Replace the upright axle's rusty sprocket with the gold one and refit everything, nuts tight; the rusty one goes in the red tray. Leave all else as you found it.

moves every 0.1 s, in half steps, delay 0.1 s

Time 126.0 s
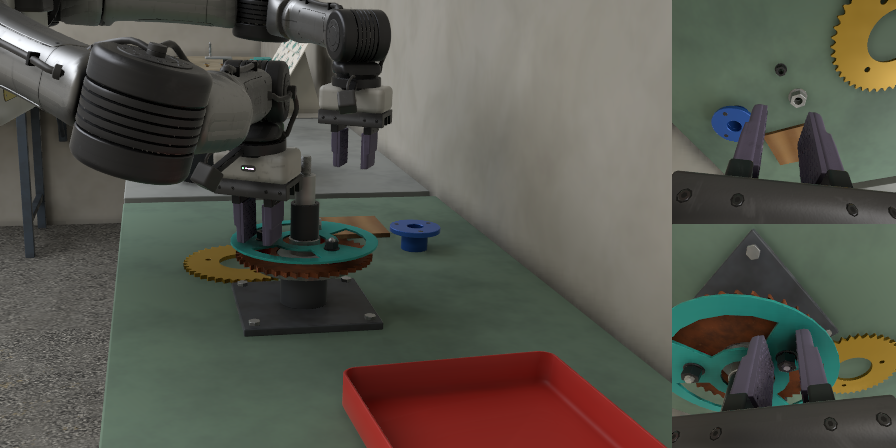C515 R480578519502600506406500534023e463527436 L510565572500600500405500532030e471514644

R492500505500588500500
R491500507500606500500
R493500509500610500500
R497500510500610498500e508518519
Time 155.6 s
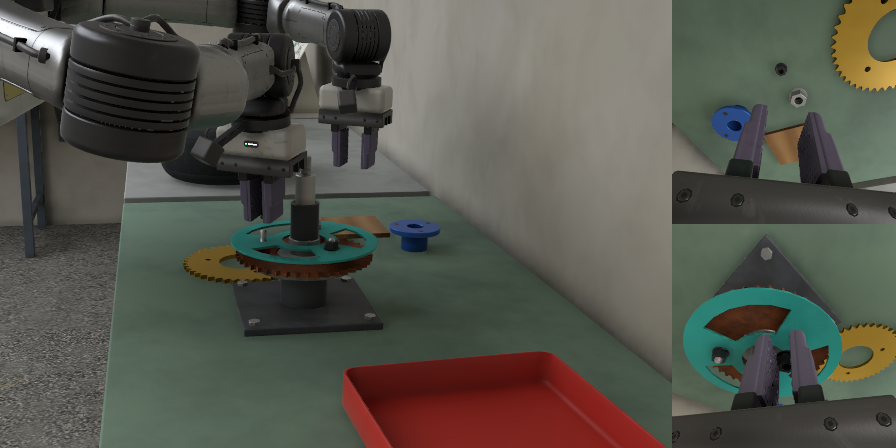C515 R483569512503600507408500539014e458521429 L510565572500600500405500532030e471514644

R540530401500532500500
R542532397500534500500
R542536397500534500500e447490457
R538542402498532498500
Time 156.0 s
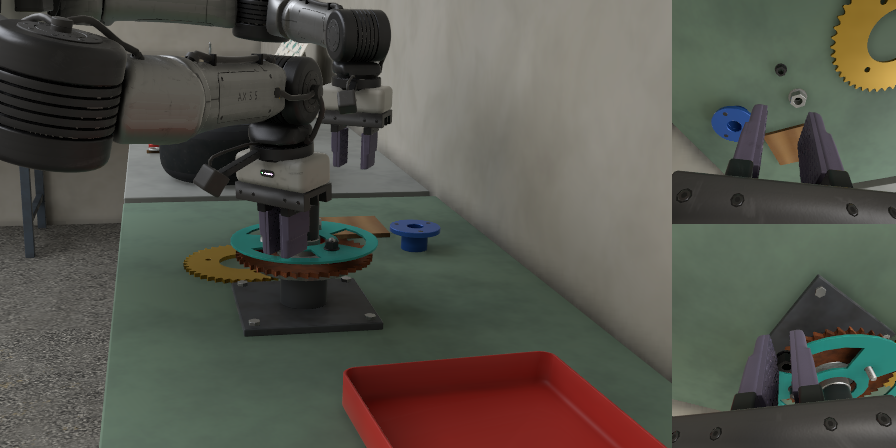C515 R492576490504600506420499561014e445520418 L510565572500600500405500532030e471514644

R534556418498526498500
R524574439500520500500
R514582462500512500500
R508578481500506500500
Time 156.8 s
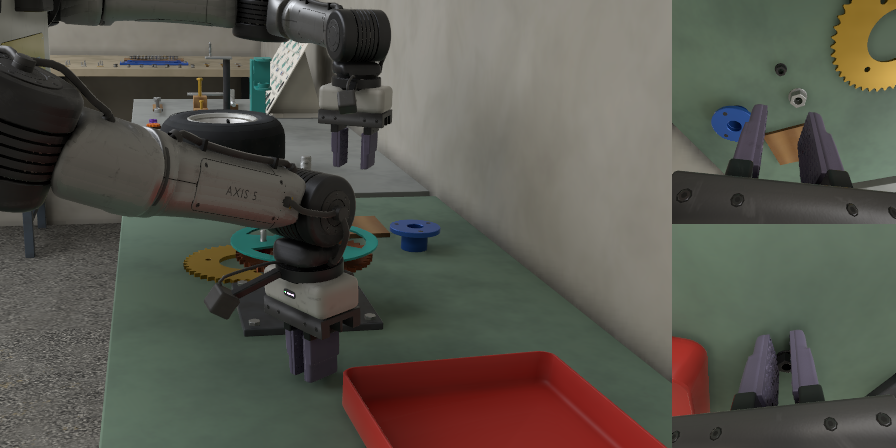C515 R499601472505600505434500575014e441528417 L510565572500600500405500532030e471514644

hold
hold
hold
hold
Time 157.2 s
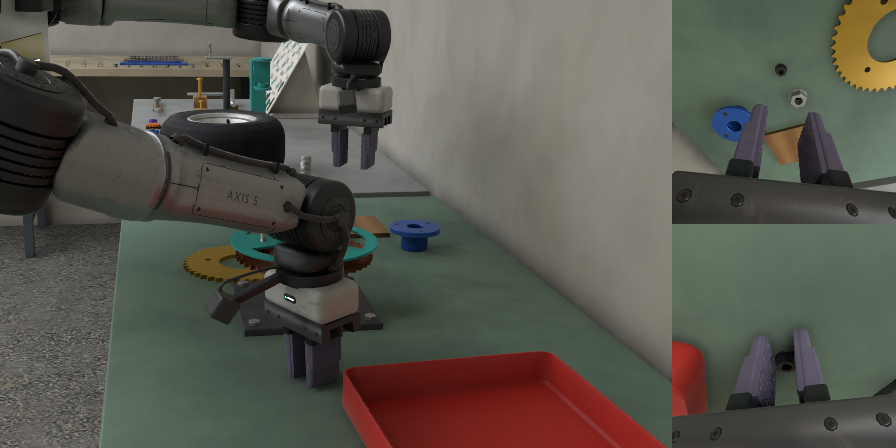C515 R499602472505600505434500575028e441528417 L510565572500600500405500532030e471514644

hold
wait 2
R500482500
R500460502
R501434510500492500500
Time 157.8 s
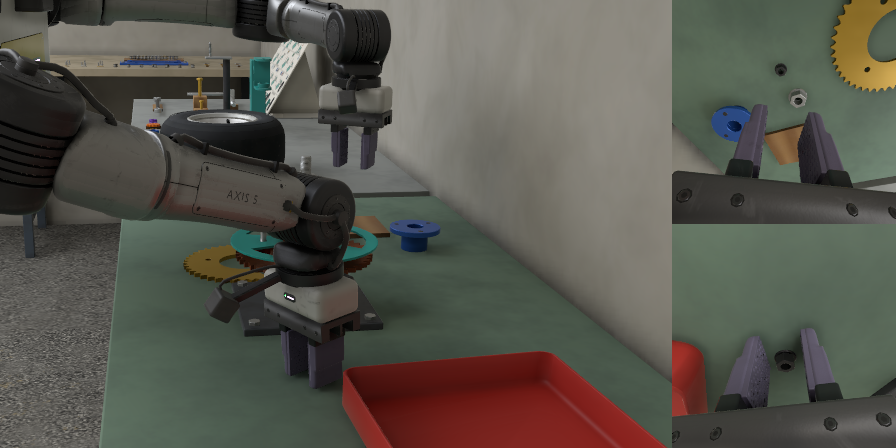C515 R499599472505600505434500575030e441526416 L510565572500600500405500532030e471514644

R505418526500480500500
R505422550500462500500e525474511
R507434570500448500500e543478526
R508444578500442500500
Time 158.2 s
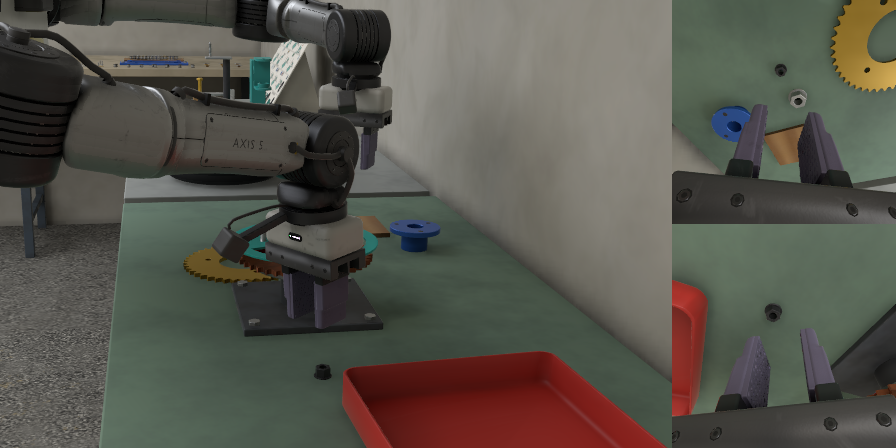C515 R500582480504600506420500560030e446521418 L510565572500600500405500532030e471514644

R508448582500438500500
R509448584500438500500
R508448582500440500500
R508454574500446500500
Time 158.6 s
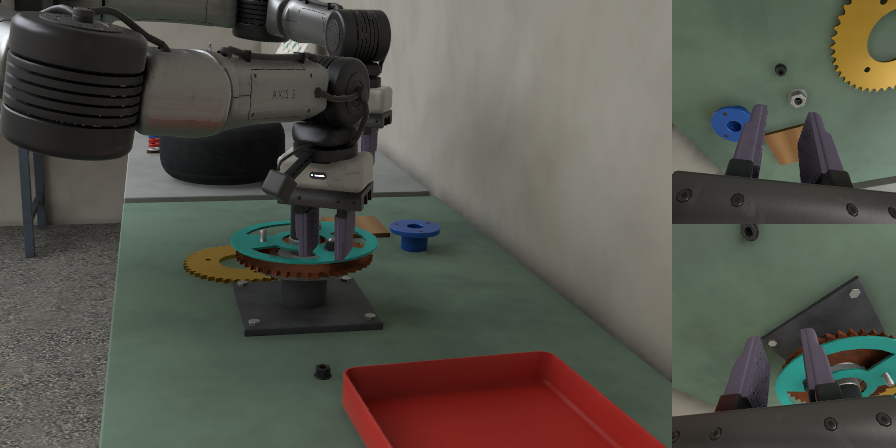C515 R502571498501600507401500517030e458519428 L510565572500600500405500532030e471514644

R504466562500452500500
R503496548500464500500
R504522534500476500500
R502530518500486500500
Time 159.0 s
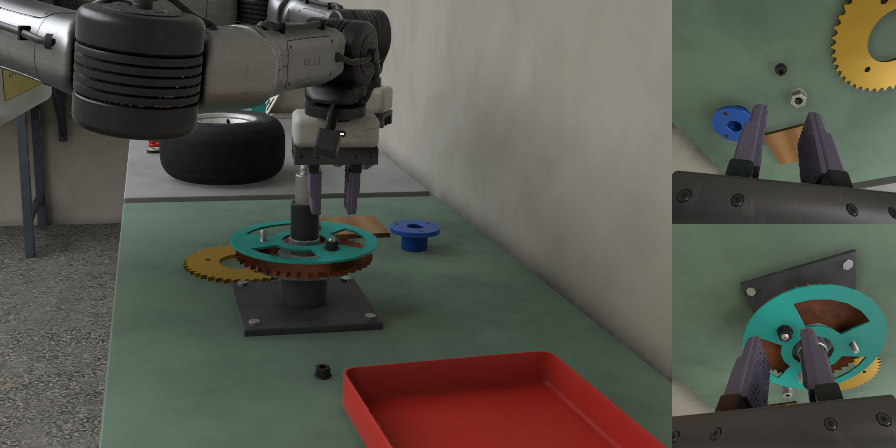C515 R503566511499600507401500484030e465519436 L510565572500600500405500532030e471514644

R500526504
R500518498
hold
hold
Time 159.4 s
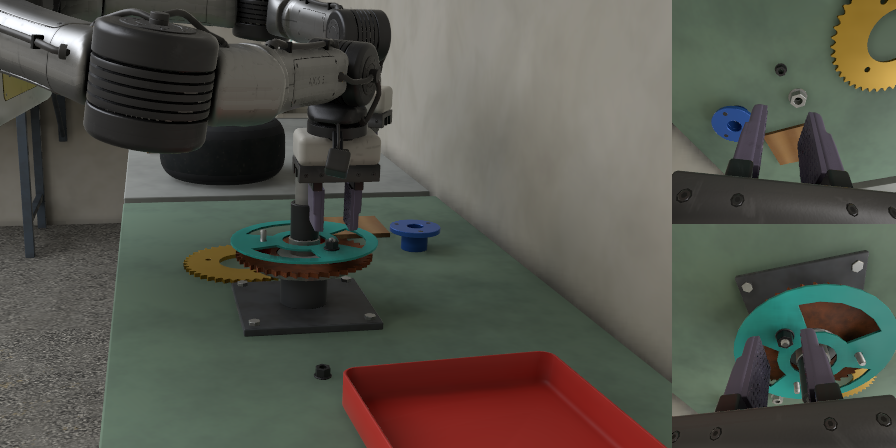C515 R503571512499600507402500480030e465521437 L510565572500600500405500532030e471514644

hold
R500516500500502500500e500500500
R500532500500504500500
R500534500
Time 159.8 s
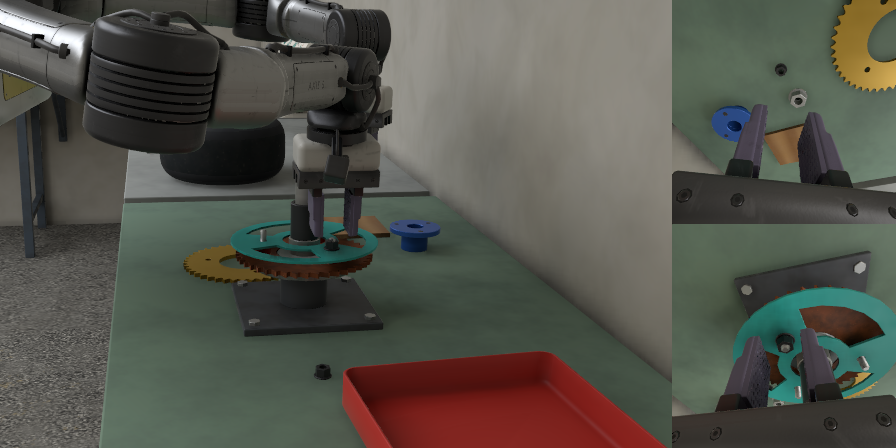C515 R503575512499600507402500482030e465521437 L510565572500600500405500532030e471514644

R500528500500502500477
R500516500
hold
hold
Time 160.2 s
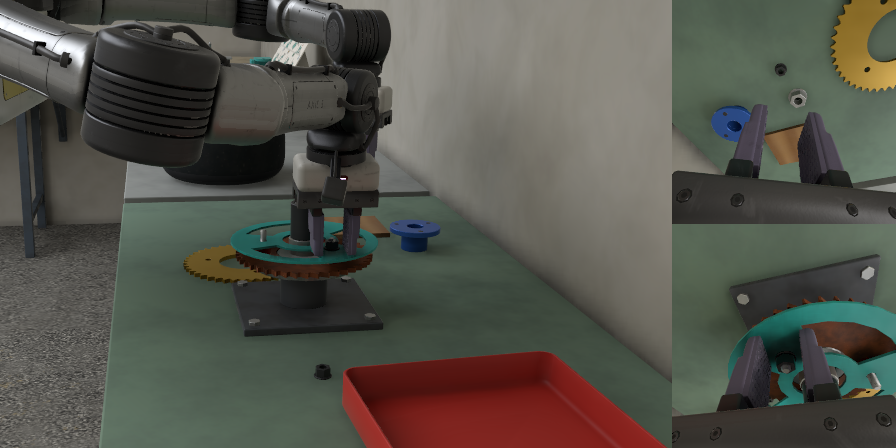C515 R503578512499600507402500483020e465523438 L510565572500600500405500532030e471514644

hold
hold
R500498500500498500500
R502498500500486500500
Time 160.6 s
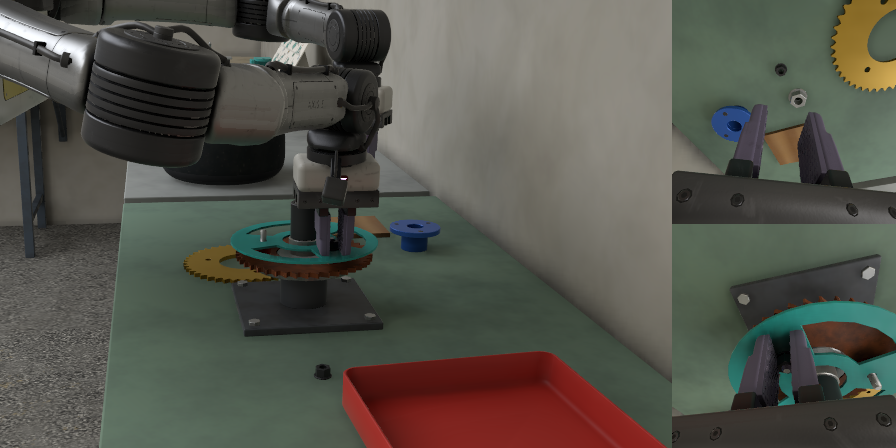C515 R503578512499600507402500482014e465523438 L510565572500600500405500532030e471514644

R502498502500470500500
R504498504500442500500
R507498505500416500500
R507498507500404500500
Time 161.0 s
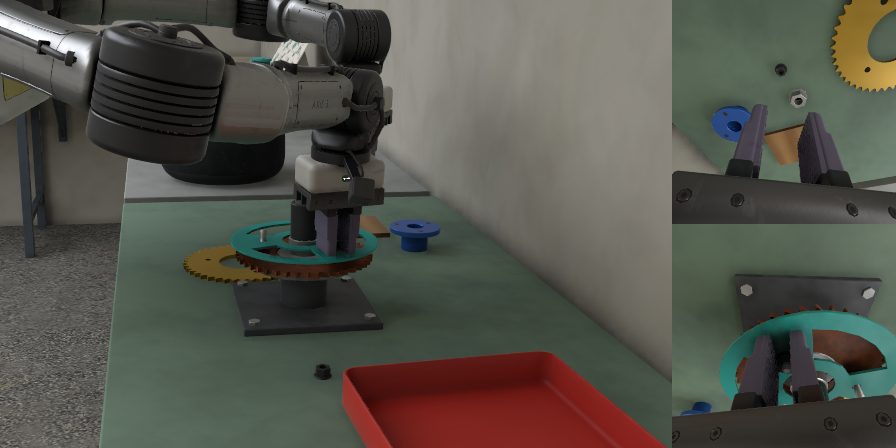C515 R504578512496600506417500444014e466523439 L510565572500600500405500532030e471514644

R507498507500404500500e514490517
R505498510500404500500e514484515
R503498510500404500500
R501498510500404502500
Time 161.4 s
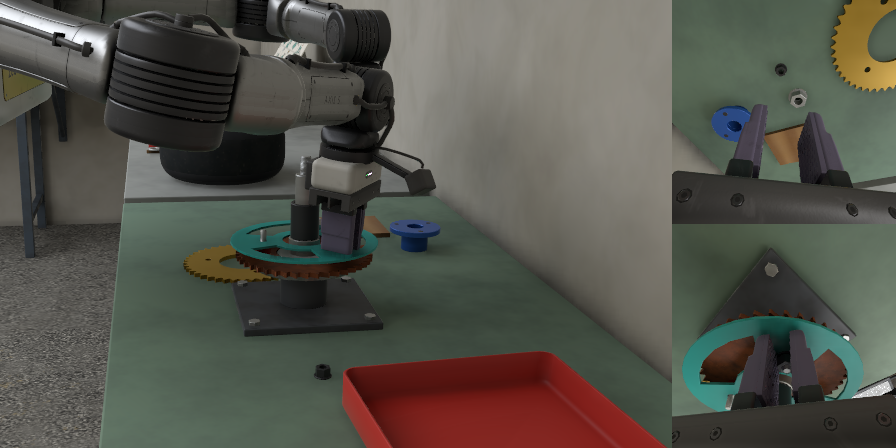C515 R505578514493600502476500403014e469521443 L510565572500600500405500532030e471514644

R501498510500410502500
R499498506500444500500
hold
R500498500500498500500
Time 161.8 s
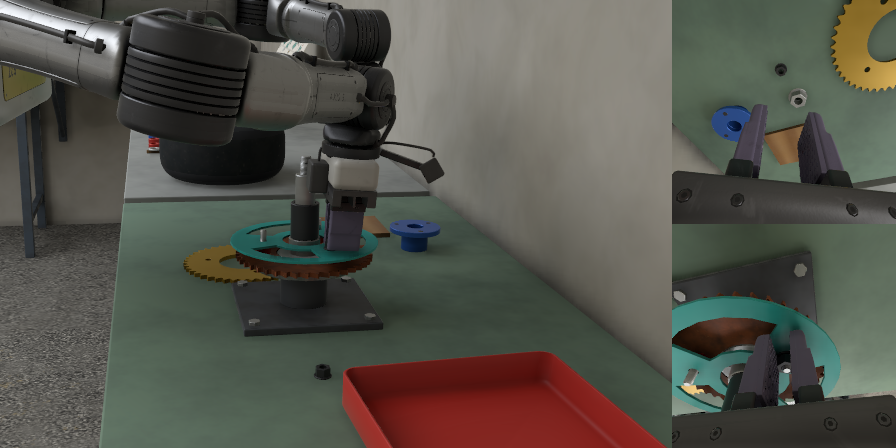C515 R506578515493600498519500402014e470521445 L510565572500600500405500532030e471514644

hold
R500498500500500500510
R500498500500500500509
hold
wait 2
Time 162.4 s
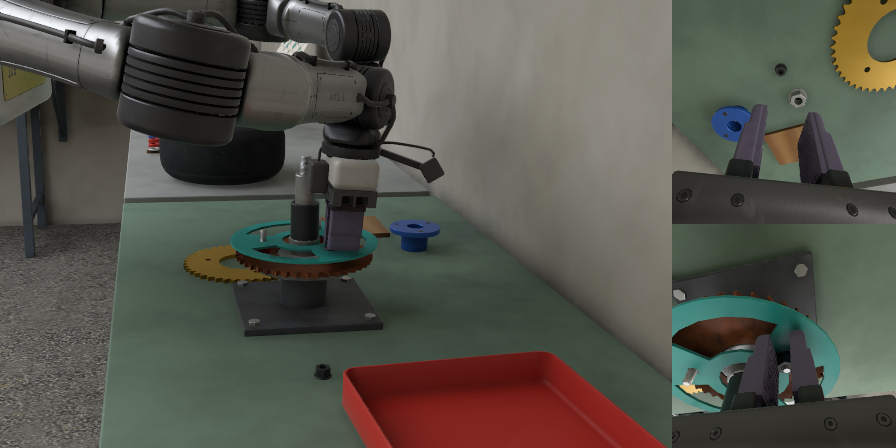C515 R506578515493600498519500402023e470520445 L510565572500600500405500532030e471514644

R500500500
R500502500500508500500
R500502496500546500500
R499500490500588500500e490502485
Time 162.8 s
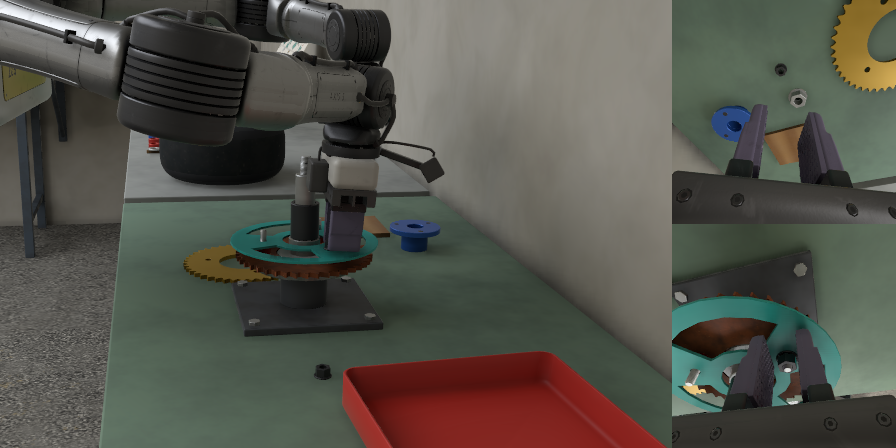C515 R506578515493600500505500400023e470521444 L510565572500600500405500532030e471514644

R497500488500606500500e488500481
R497500488500610500500
R495500490502610500500
R491500493502610500500
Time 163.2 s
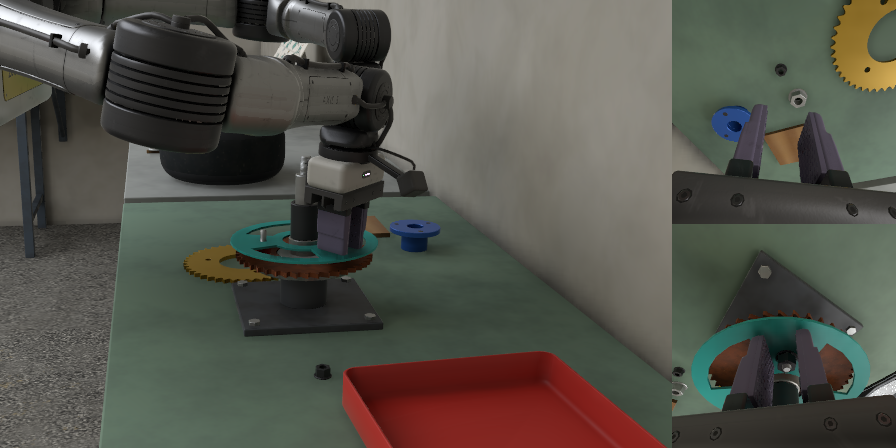C515 R505578513495600505430500429023e467522440 L510565572500600500405500532030e471514644

R489500495500610500500
R490502497500610502500e491502489
R490500499500610502500
R490498499500602500484
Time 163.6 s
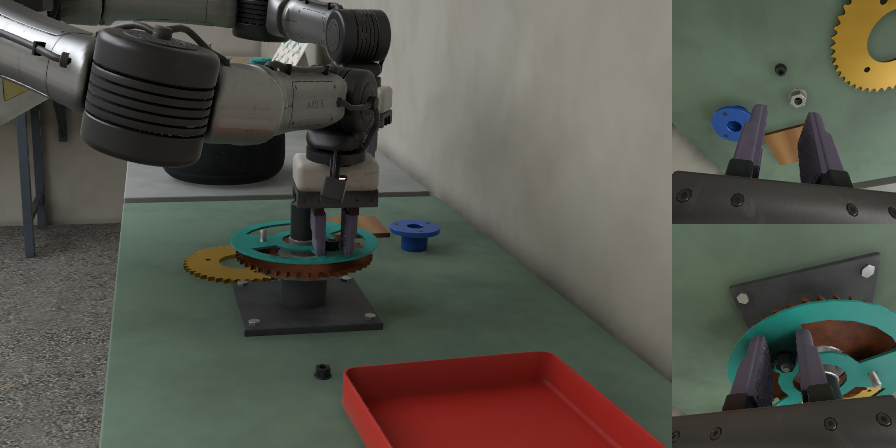C515 R502578512500600507400500504023e464523437 L510565572500600500405500532030e471514644

R494500501500564500500
R498502500500522500500
R500500500500504500500
hold
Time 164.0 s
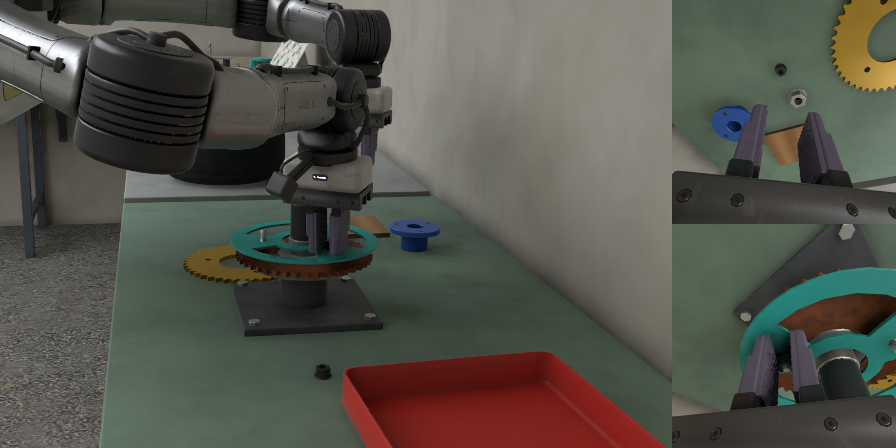C515 R502578512503600507405500533014e464525436 L510565572500600500405500532030e471514644

hold
R500500500500492500500
R504500500500452500500
R508500499500412500500
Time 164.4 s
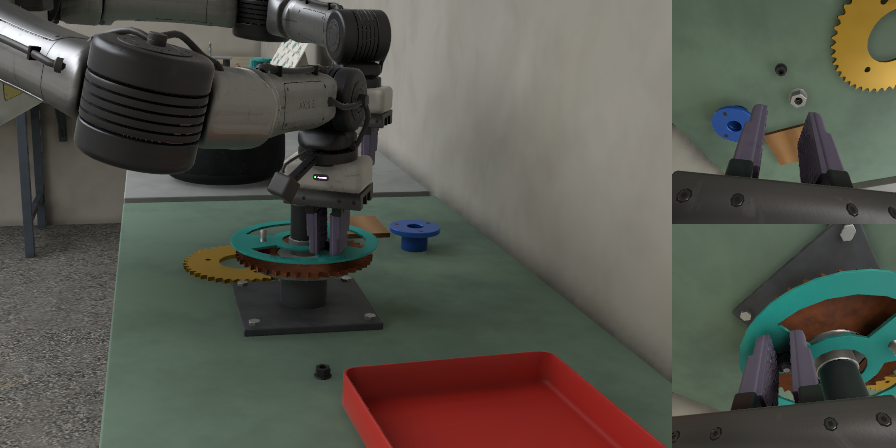C515 R502578512502600507402500518014e464524437 L510565572500600500405500532030e471514644

R510500501500394500500
R510500503500390500500e514488515
R509500505500390500500e516488518
R509500507500390500500e516492520
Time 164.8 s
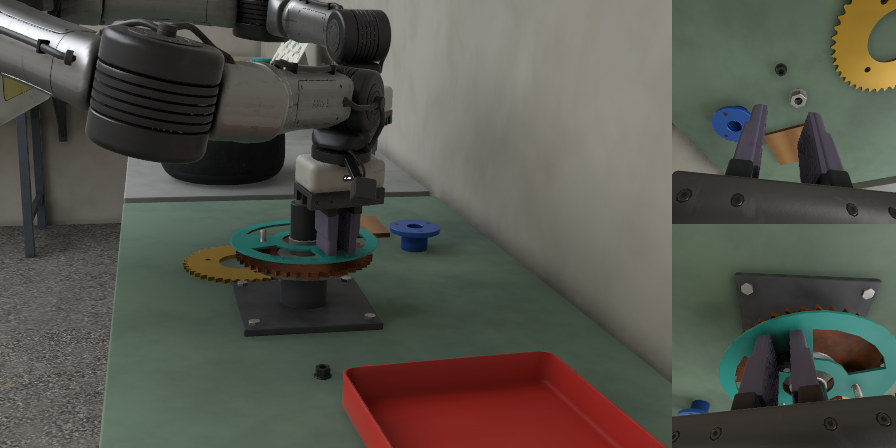C515 R504578512496600506420500440014e466522439 L510565572500600500405500532030e471514644

R507500509500390500500e516490520
R505500512500390498500
R501500512500390498500
R501500510500398500510
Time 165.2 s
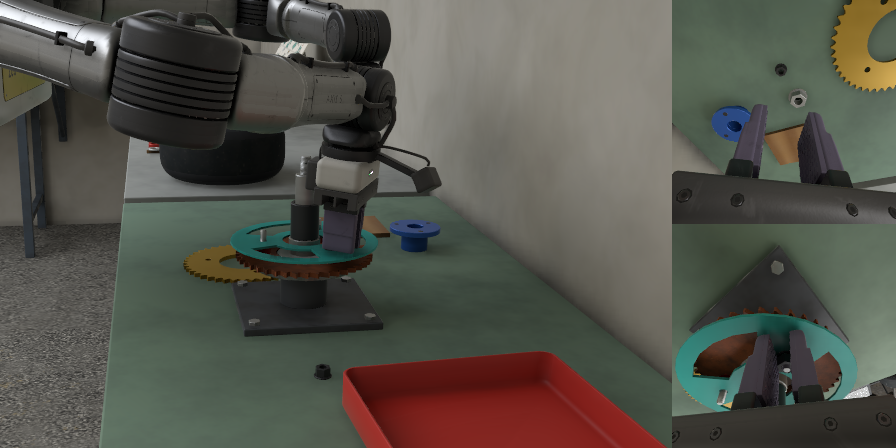C515 R506578515493600501491500400014e470521444 L510565572500600500405500532030e471514644

R499500506500436500509
hold
hold
R500500500
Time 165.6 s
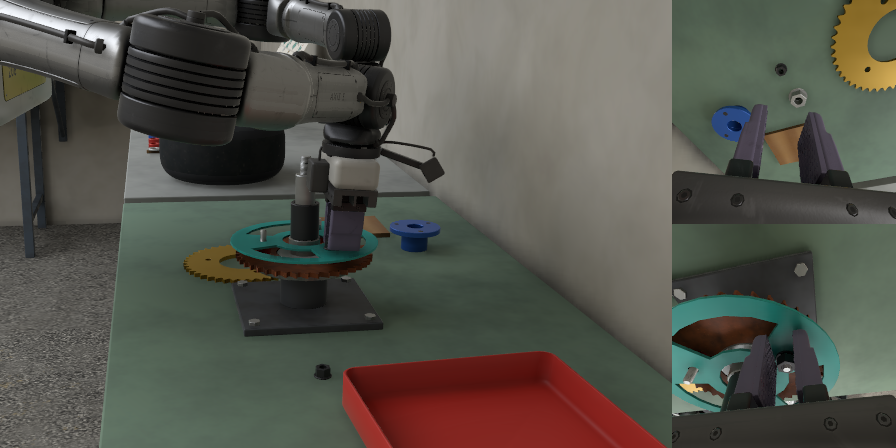C515 R505578515493600499519500402023e470521445 L510565572500600500405500532030e471514644

hold
R502500500500508500500
R500500496500546500500
R499500492500588500500e490500485
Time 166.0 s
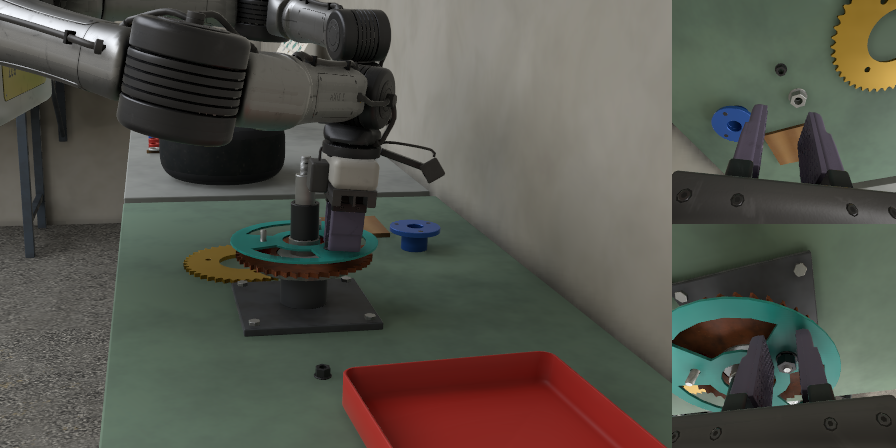C515 R506578515493600500504500400023e470521444 L510565572500600500405500532030e471514644

R497500488500606500500e488500481
R497500488500610500500e486504479
R493500491500610500500e486506481
R491500493500610500500
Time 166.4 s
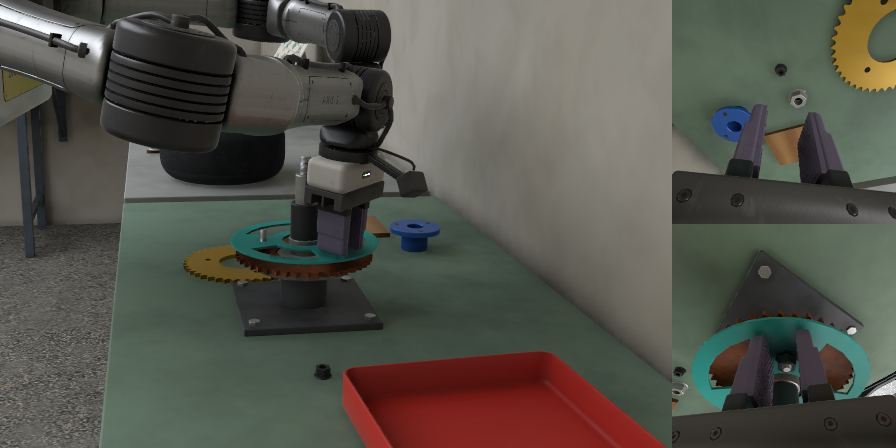C515 R505578513495600505430500429023e467522440 L510565572500600500405500532030e471514644

R491500495500610500500
R490500497500610500500
R490500499500610500500
R490500499500602500484e493504493
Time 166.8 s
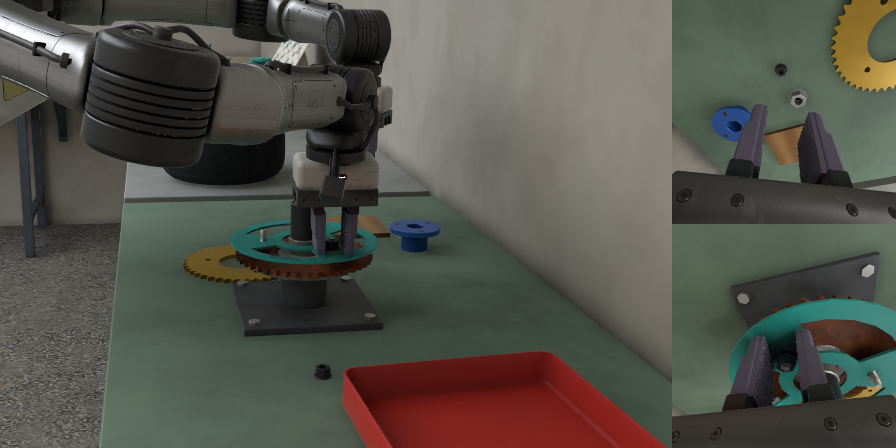C515 R502578512501600507400500505023e464524437 L510565572500600500405500532030e471514644

R494500501500564500500
hold
hold
hold
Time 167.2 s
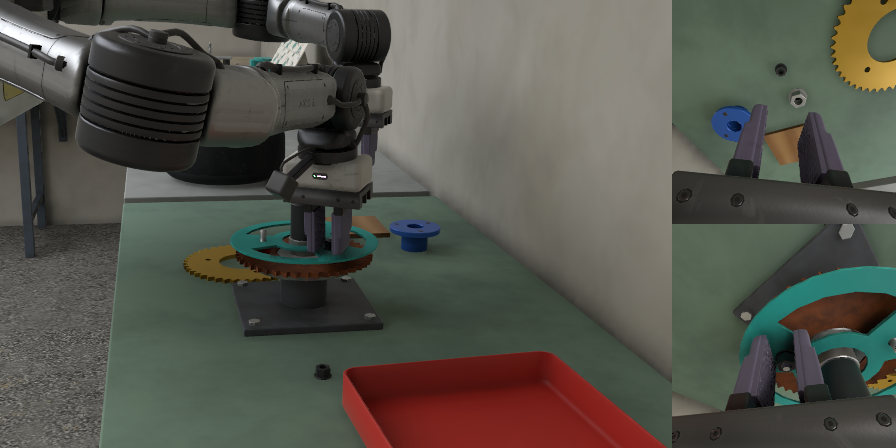C515 R502578512503600506405501532015e464524437 L510565572500600500405500532030e471514644

hold
R500500500500492500500
R504500500500454500500
R508500499500412502500
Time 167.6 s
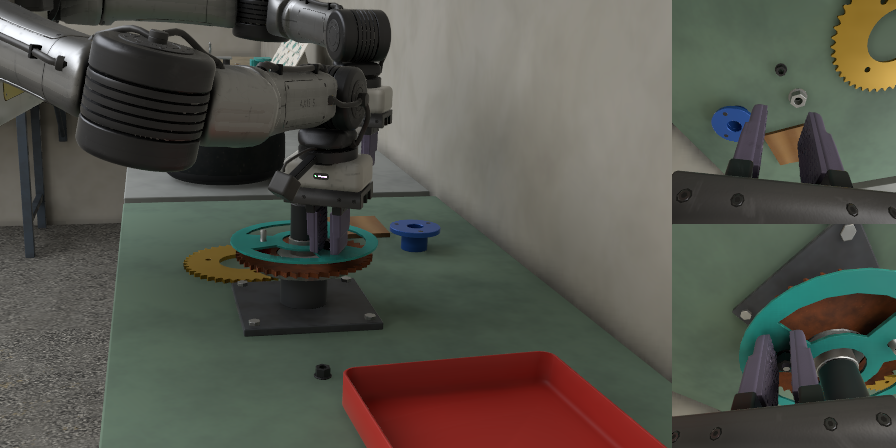C515 R502578512502600507402501518014e464524437 L510565572500600500405500532030e471514644

R510500501500394500500
R510500503500390500500e511488511
R511500505500390500500e514488515
R509500507500392500500e514492517
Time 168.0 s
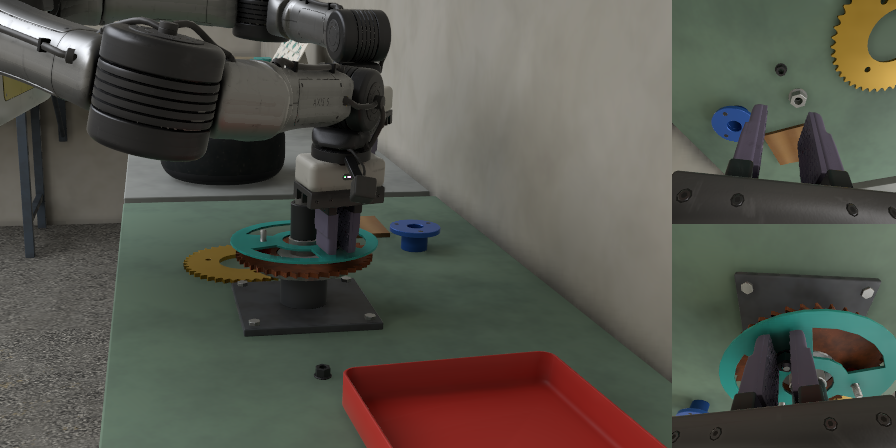C515 R504578513496600506420500440014e466522439 L510565572500600500405500532030e471514644

R507500509500390500500e514494519
R505500510500390500500e514492519
R503500512500390500500e514494521
R501500510500398500500e514492521
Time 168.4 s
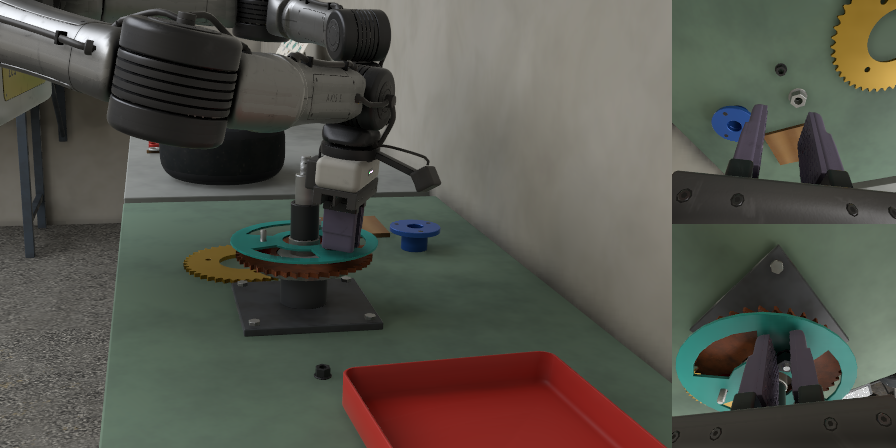C515 R505578515493600501491500400014e470521444 L510565572500600500405500532030e471514644

R501500508500436500500
hold
hold
R500500500500500500500
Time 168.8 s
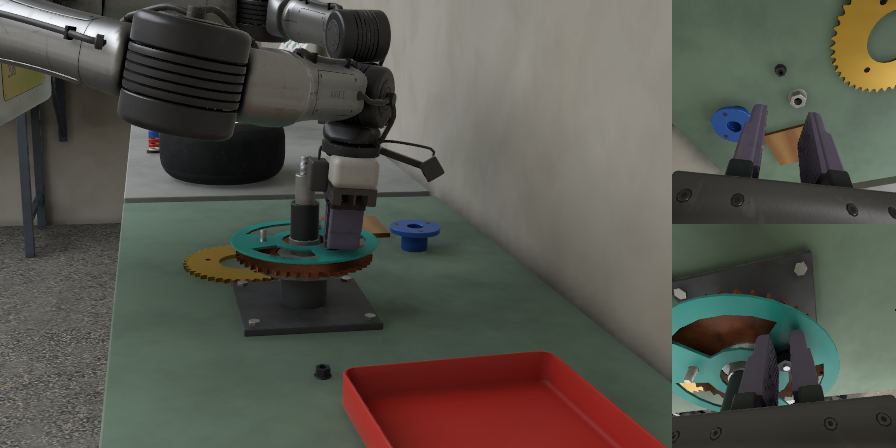C515 R505578515493600499519500402014e471520445 L510565572500600500405500532030e471514644

hold
R500500500500500500510
R500500502500500500509
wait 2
R500500498500508500500
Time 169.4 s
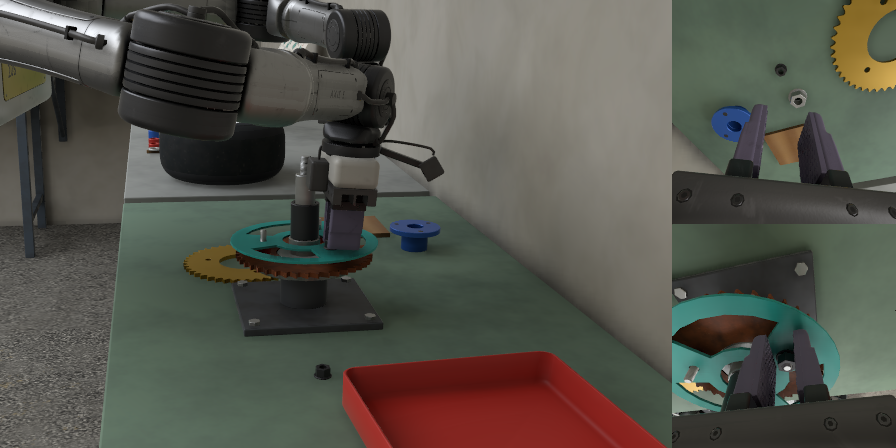C515 R505578516493600499520500402023e471520445 L510565572500600500405500532030e471514644

R501500494500546500500
R501500490500588500500
R497500488500608500500
R495500490500610500500e486504479
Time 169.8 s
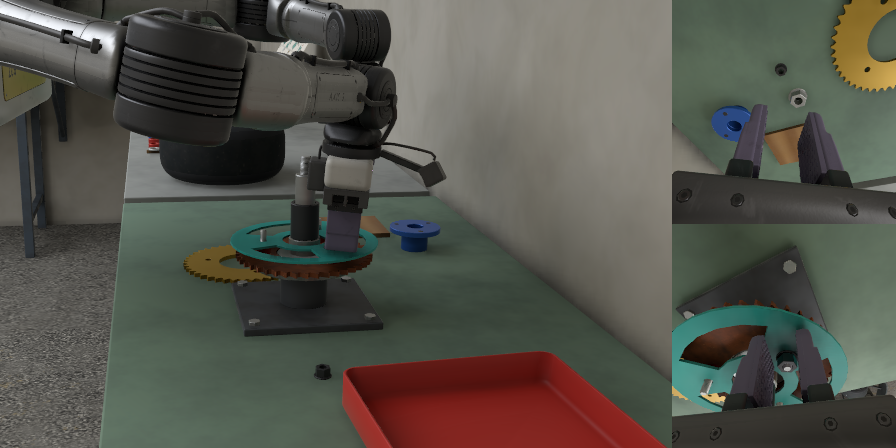C515 R506578514493600502475500403023e469521442 L510565572500600500405500532030e471514644

R493502491500610500500e486500479
R493500493500610500500
R491500495500608500500
R490500497500610500500
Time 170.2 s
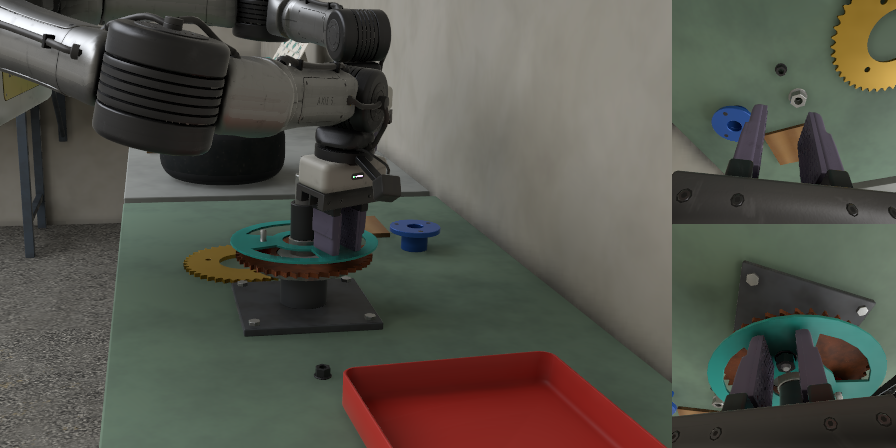C515 R504578512497600506411500454023e465523438 L510565572500600500405500532030e471514644

R490500499500610500500
R490500501500602500484e493506493
R494500501500564500500e498500496
hold
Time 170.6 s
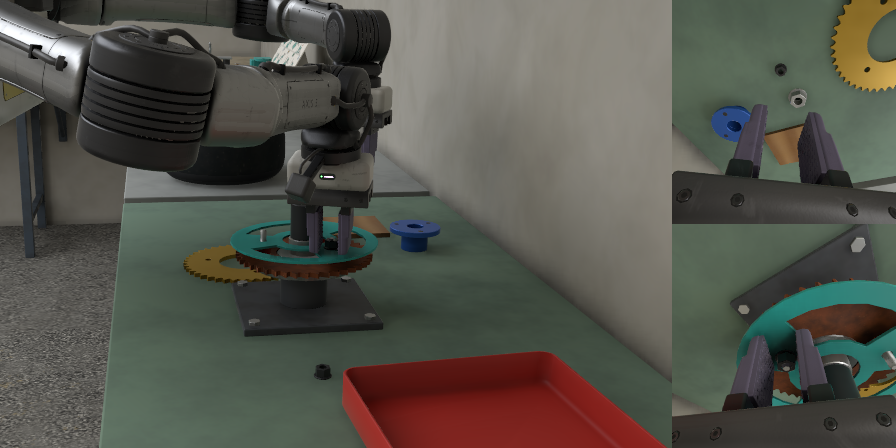C515 R502578512502600507404500529023e464524437 L510565572500600500405500532030e471514644

hold
hold
hold
R500500500500492500500
